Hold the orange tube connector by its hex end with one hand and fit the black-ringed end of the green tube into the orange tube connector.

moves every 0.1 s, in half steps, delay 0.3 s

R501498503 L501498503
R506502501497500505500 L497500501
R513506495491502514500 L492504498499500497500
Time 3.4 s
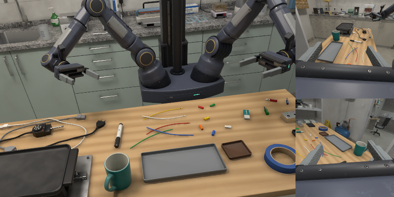C533 R433608454578507437441473424110e435557533 L586605449406507465466507594110e625555530

R525512489486502526500 L486508498501502494500
R533516487480502539492 L480512495502502492496
R542520482474500552500 L473514492502502490500
R550526477469498563491 L467520491502504486492
R553530476466496568500 L463522489503504484500
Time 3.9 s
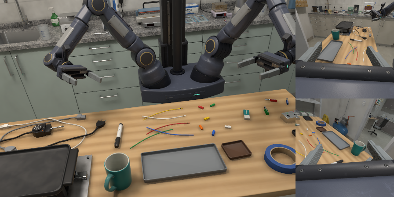C533 R436610452576513436444461427103e436556533 L584606448406510466467507594110e624555530

R553530476467492571488 L463522489502504486493
R549530479469488572500 L462520491502502486500
R548528478471484572488 L462522491503502484493
R545528479473482571500 L462522491503504484500
R542528480476480571487 L465522490503504484491
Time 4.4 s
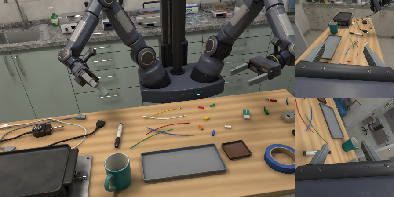C533 R449617446564535432483420443081e446550536 L575612445407521469471509595095e622554527

R542528482478476571500 L463522489503504484500
R539526483481472570487 L463522489503504484489
R537526482482468571500 L463522489503504484500
R536526484485466570489 L465522490503504484489
R534524485488464569500 L464524492503504484500
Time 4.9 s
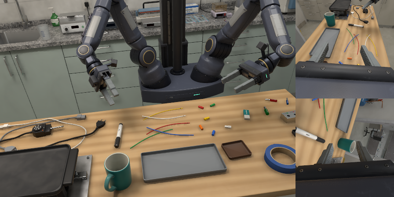C533 R460625440548556432547419465049e453546539 L565618442410536473475510596072e619554524

R533524487490460568491 L464524492503504484489
R528522487492460565500 L467522491503504484500
R526522488496458562500 L467522491503506484500
R523522489499456559495 L468522492503506484490
R521522488500454562500 L466524493503506484500
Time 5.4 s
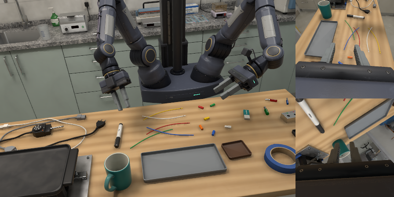C533 R469632435528573438592462497023e453546538 L556624439416549478481510598046e614554519

R518522489502452563500 L467524491503504484490
R518520489505448560500 L468524494504506482500
R516520490508446559500 L468524494502506481494
R515520492511444558500 L466526493502506481500
R512520492513442557500 L468526492505506480500
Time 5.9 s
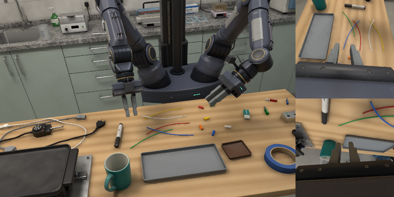C533 R476638431509584446591514538018e452548529 L547631436423562484487509599026e607555513

R512518492515442553500 L468526494505508480500
R511518494518440550500 L468528494505508480500
R509518495521440549500 L469528495505508480500
R507518494522438548500 L471526495503508479497
R505518494524436544500 L473526496503508479500
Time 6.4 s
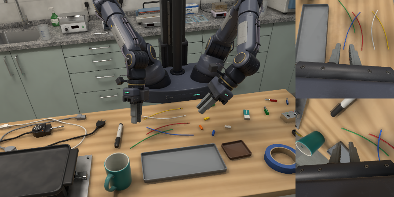C533 R479644428491590457544543579018e453552516 L538638434434575491495507600020e597557507

R503516495526434543500 L475528497505510480497
R499516497528434539500 L477530498505510480500
R501514498527436537500 L480530500504510482500
R498512499524446529500 L484524501502508486500
R498508499520454523500 L490522502501508487500
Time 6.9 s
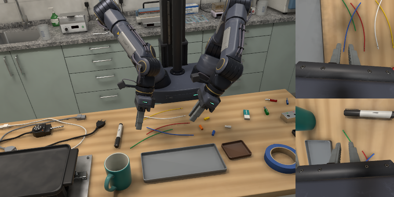C533 R480649426476591467476527593018e455557503 L531646433449586500505503600017e585560501

R497506501515466516500 L492516503500506491500
R500504500508478510500 L497510503500504496500
R500500500503490503500 L499504502
hold
R501498503500500500500 L501498503500500500500
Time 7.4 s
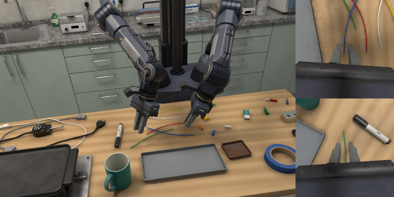C533 R480652426469591473436501577018e456560497 L527652432459591504512500599017e576565497

L501498503
R501498503
hold
hold
R500498504 L500496504
R500496504
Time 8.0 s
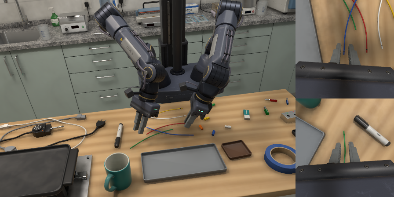C533 R480652426469591472434500575018e456561497 L527652432460591505512500599017e575565496

hold
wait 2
R497508497 L497510503
R493520492 L492520503
R486534487 L486534502
R485540484 L484540501
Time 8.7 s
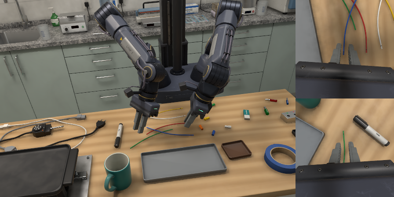C533 R480652426469591473434500575018e456560497 L527652433459591505512500599017e575565497

R488542488 L486542502
R491538491 L490536502
R495528497 L497526503
R498516499 L499514502
R501506503 L501506503
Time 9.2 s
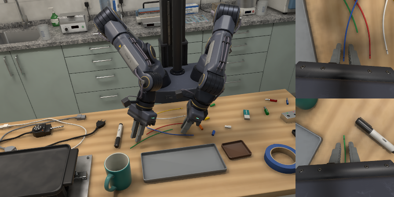C533 R476660422469591473434500575018e456565492 L523661433460591505512500599017e573568494

hold
hold
hold
hold
R502500501500500500496 L501500503500500500497
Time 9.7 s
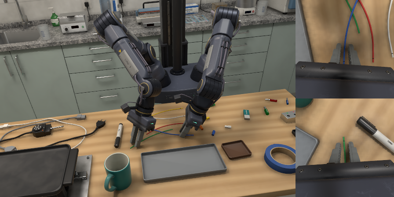C533 R475665422469591473434500575018e456566490 L523665433459591505512500599017e572570492

R503500499500500500482 L501500503500500500483
R503500499
hold
hold
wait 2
R500498500
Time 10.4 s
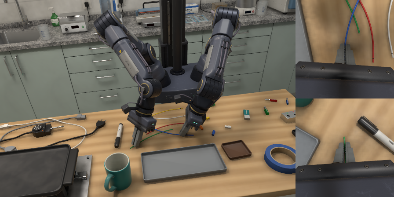C533 R476665421469591473434500575003e456567490 L522665433460591505512500599002e572570492

R494494493497500501500
R489490486497500503500
R483490475
R479496468
R478498466
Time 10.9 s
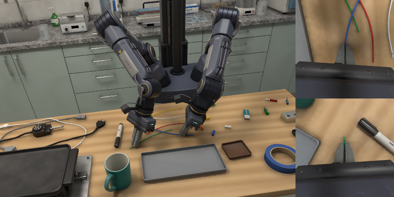C533 R475665420468591472434500575003e456567490 L523665433460591505512500599002e572570492

R478494468
R482486472
R486478478
R492470485
R494470493
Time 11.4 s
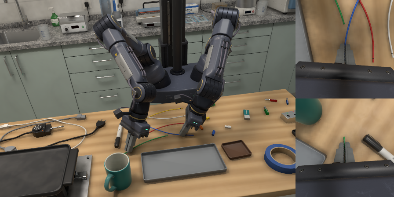C533 R470664413468590472434500575003e455570487 L523665433460591505512500599002e572570492

R498480499
R501492503
hold
hold
hold
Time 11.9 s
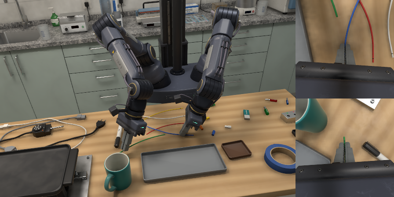C533 R467658409468590471434500575003e455569488 L522665433460591505512500599002e572570492

hold
hold
hold
hold
hold
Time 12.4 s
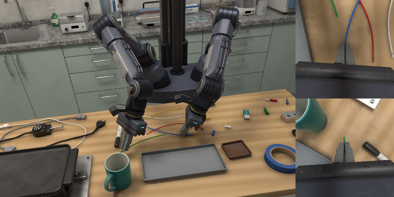C533 R467658409468590471434500575003e455569488 L522665433460591505512500599002e572570492

L502500501500500500518
hold
hold
hold
hold
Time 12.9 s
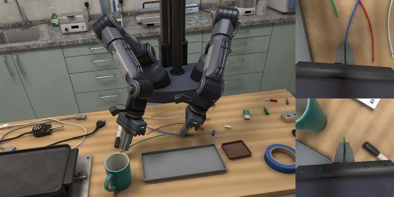C533 R467658409468590471434500575003e455569488 L522665433460591505512500599002e572570492

hold
R502496501 L502496501500500500507
R503486503 L504484502
R504474506500498500500 L506470505500498500500
R508464515503486499500 L515460511500484496500
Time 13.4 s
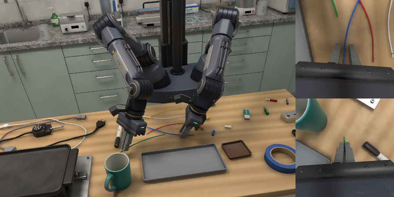C533 R467658409468590471434500575003e455569488 L523665433460591505512500599026e572570492

R513460524507472499500 L521456516502468492500
R521462536509458495500 L527460523503448488500
R526468543509448495500 L530468525504436486500
R527474546509444495500 L531474528504430486500
R531480547506442496500 L531480528502426490500
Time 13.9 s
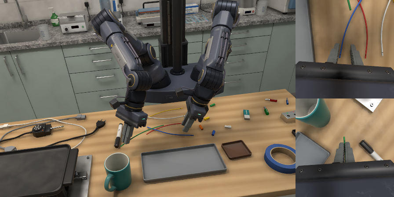C533 R469651412472591470424498565003e453566493 L526657435463593500496499600026e572564498

R531484547504442495500e473488545 L531486528499426493500
R530488549503442497500e473490545 L532490526496426494500
R529492547501444498500 L530492525495428496500
R533494544497442497500 L528496526494426499500
R532496541495442496500 L526498525490426502500e423500566
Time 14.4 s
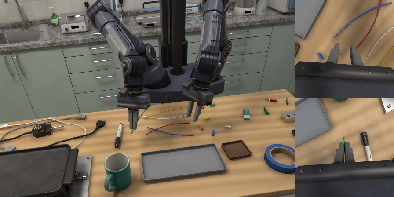C533 R477645424493594466402499519003e447560506 L534652442478596482436500577026e565553514

R530498536495444497500 L525500523488430503500e402516569
R527500528492450498500 L523502517488438503500e401528562
R523502517492458498500e470518508 L516504512489448504500e416536547
R518502508494468499500e454536494 L512504508489460504500e433534535
R513502501496478498500e449546487 L506504505492474503500e446532526
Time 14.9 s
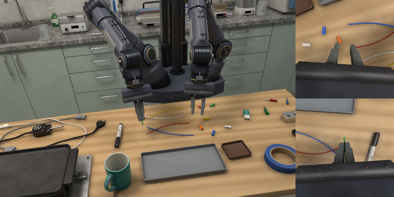C533 R484645434512593465405501469003e442557516 L540651447494594465403502522026e548552532

R507500499e467532489 L505502503495486502500e467522513
R503498499498496499500
L502498501500500500500
hold
hold
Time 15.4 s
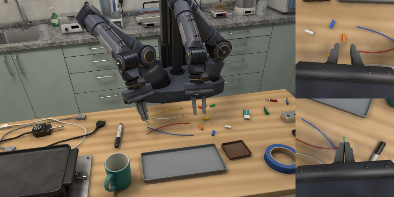C533 R487646435521591464414500449003e432564516 L543652449502591458400500495026e533560540

L502508496
L502520490e487516481
L504532482e476528471
L506540478500498500500e474534466
L506542483e476534467
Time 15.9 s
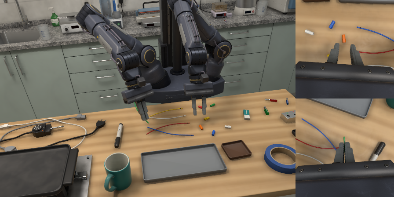C533 R487645435522591464414500449003e432565516 L543654448502591459400500495026e532560540

L504538486e484526473
L503526495e493516481
L503516499
hold
L502502501
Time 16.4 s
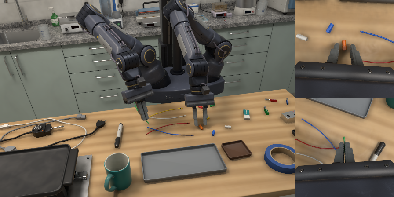C533 R487645435521591464414500449003e432564516 L543664443503591459400500494026e527568532

hold
hold
L501500503500500500496
L501500503500500500474
hold
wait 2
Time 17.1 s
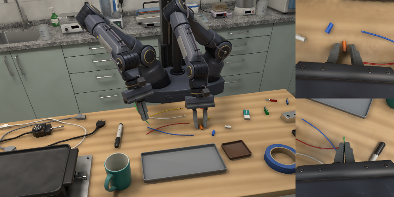C533 R488645435521591464414500449003e432565516 L543665443502591459400500494026e527569531

L502498501
L503480499
L500456496500504500500
L492432485503522499500
L483422475503546497500
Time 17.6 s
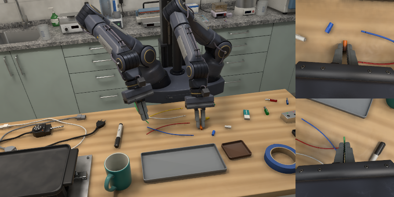C533 R488645435521591464414500449003e432565516 L543665443503591459400500494010e527569531

L478434466504564495500
L473450463504572495500
L471464462501576498500
L469472462496576498500
L468480463493576501500
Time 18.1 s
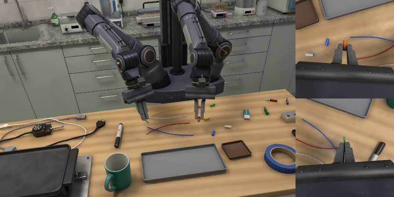C533 R488645435522591464414500449003e432565516 L540650438493592462403502523010e535561530

L463486465490578502500
L463490470488576503500e546510444
L461492471484574506500e538516447
L460496473481574507500
L461500475479574508500
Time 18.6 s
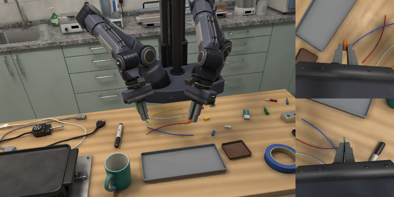C533 R488645435521591464414500449003e432565516 L530644427469591473446507584010e551558516

L457502478475574511500
L456502480473572512500
L455502483467570513500
L452504489466570515500
L450504494464568516500
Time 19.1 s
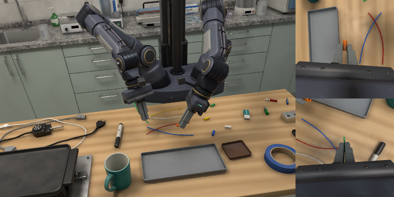C533 R488645435521591464414500449003e432564516 L519643420448584484508523597010e561564502

L447506500461566517500
L446506508459562521500
L444506516461558522500e505536474
L448504527468542516500
L454504534480524510500
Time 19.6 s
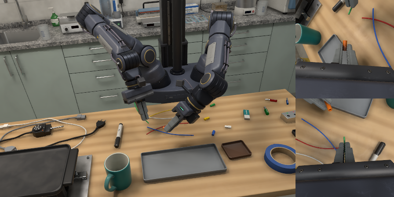C533 R488645435521591464414500449003e432564516 L506645417431572496554555564010e567573491

L467500533491512505500
L485500524
L494498513
L499498506
hold
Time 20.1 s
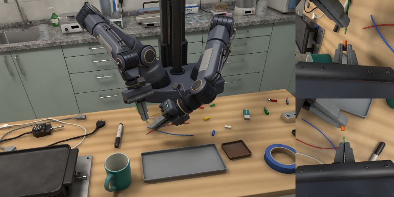C533 R487645435521591464414500449003e432564516 L494646424424565503561571536010e567577488

hold
R506496501505504504500
R507494499508508506500
R509494495
R506498496
